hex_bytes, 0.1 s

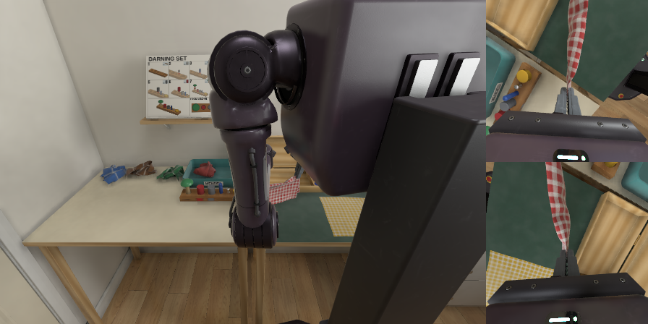R 232 528 839, -13 99 10, -42 -15 90, 2. L 37 531 744, 6 98 19, 45 15 -88, 2. Base. Camera 1482, -1 48 88, 100 2 0

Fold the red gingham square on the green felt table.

7F2880833809810743FFF80C83181582D7E3734FD4800800800
